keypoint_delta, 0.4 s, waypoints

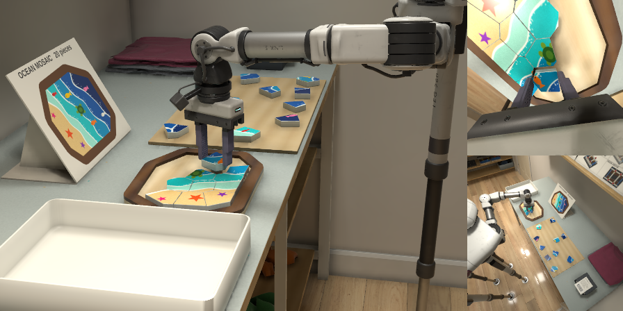R -46 570 1429, 0 100 0, -82 0 58, 49. Base. Camera 626, -1 37 93, 100 2 0

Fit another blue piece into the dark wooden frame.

R500511499496500504505500498 B500500500
